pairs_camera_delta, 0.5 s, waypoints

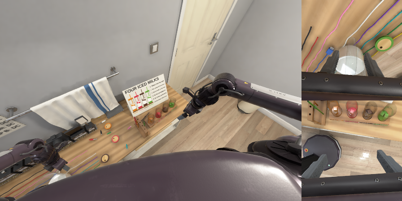R 210 68 625, -20 42 88, 64 -63 44, 110. L -557 422 641, -9 74 66, 93 30 -21, 55. Base. Camera 883, 0 -58 -82

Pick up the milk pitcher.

R: position x=+0 y=+0 z=+0 | L: position x=-3 y=+12 z=+6 rotation rx=-8.7 ry=-2.8 rz=+1.9 grip=+3 | base forward=+0 left=+0 turn_left=+0.0
